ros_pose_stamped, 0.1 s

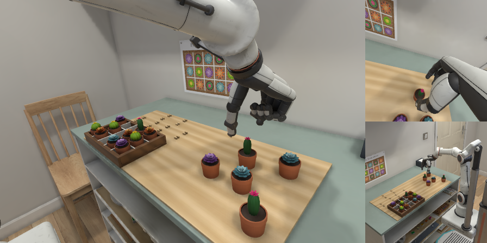R 650 -139 141, 6 25 -97, 97 -26 0, 52, tips 21 16 176, 21 116 178, 9 62 105, -14 57 94, -30 56 85. Base. Camera 201 -396 375, 61 70 -39, 72 -68 -10
pose: {position: {x: 0.6497, y: -0.1387, z: 0.1408}, orientation: {x: -0.787, y: -0.602, z: -0.103, w: 0.082}}
gripper: {position: 0.0516}
thumb: {thumb_x: 0.0211, thumb_y: 0.0162, thumb_z: 0.1762}
index: {index_x: 0.0213, index_y: 0.1163, index_z: 0.1777}
middle: {middle_x: 0.0092, middle_y: 0.0620, middle_z: 0.1055}
ring: {ring_x: -0.0140, ring_y: 0.0573, ring_z: 0.0938}
little: {little_x: -0.0300, little_y: 0.0557, little_z: 0.0846}
base: {forward: 0.0000, left: 0.0000, turn_left: 0.000}

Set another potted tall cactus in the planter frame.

pose: {position: {x: 0.6507, y: -0.1424, z: 0.1262}, orientation: {x: -0.789, y: -0.601, z: -0.104, w: 0.078}}
thumb: {thumb_x: 0.0211, thumb_y: 0.0163, thumb_z: 0.1762}
index: {index_x: 0.0213, index_y: 0.1169, index_z: 0.1777}
middle: {middle_x: 0.0093, middle_y: 0.0620, middle_z: 0.1052}
ring: {ring_x: -0.0140, ring_y: 0.0573, ring_z: 0.0934}
little: {little_x: -0.0295, little_y: 0.0558, little_z: 0.0848}
base: {forward: 0.0000, left: -0.0001, turn_left: 0.000}
